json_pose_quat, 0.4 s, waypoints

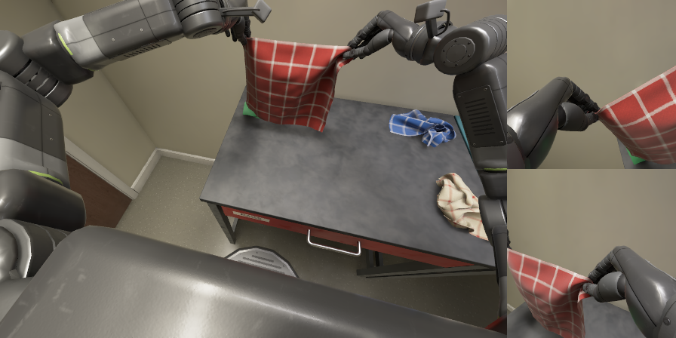R 598 -95 1159, 24 63 -74, 90 14 41, 0, tips 15 39 125, 17 50 125, 4 50 127, -13 47 122, -28 49 109. L 597 170 1160, 46 -7 -88, -89 -3 -46, 0, tips 13 -42 124, 23 -49 125, 4 -50 126, -13 -47 122, -28 -49 109. Base. Head 14 58. Camera 67 16 1410, 50 13 -86, 24 -97 0
{"right": {"position": [0.598, -0.095, 1.159], "rotation": [0.101, -0.557, -0.747, -0.350], "gripper": 0.000, "thumb": [0.015, 0.039, 0.125], "index": [0.017, 0.050, 0.125], "middle": [0.004, 0.050, 0.127], "ring": [-0.013, 0.047, 0.122], "little": [-0.028, 0.049, 0.109]}, "left": {"position": [0.597, 0.170, 1.160], "rotation": [0.140, -0.692, 0.680, -0.196], "gripper": 0.000, "thumb": [0.013, -0.042, 0.124], "index": [0.023, -0.049, 0.125], "middle": [0.004, -0.050, 0.126], "ring": [-0.013, -0.047, 0.122], "little": [-0.028, -0.049, 0.109]}, "base": [0.000, 0.000, 0.000], "head": [0.238, 1.009]}

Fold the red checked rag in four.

{"right": {"position": [0.607, -0.095, 1.158], "rotation": [0.109, -0.556, -0.743, -0.356], "thumb": [0.018, 0.061, 0.116], "index": [0.019, 0.037, 0.120], "middle": [0.005, 0.041, 0.122], "ring": [-0.013, 0.048, 0.122], "little": [-0.028, 0.050, 0.109]}, "left": {"position": [0.605, 0.170, 1.159], "rotation": [0.158, -0.704, 0.668, -0.182], "thumb": [0.017, -0.063, 0.116], "index": [0.020, -0.037, 0.120], "middle": [0.005, -0.043, 0.122], "little": [-0.028, -0.050, 0.109]}}
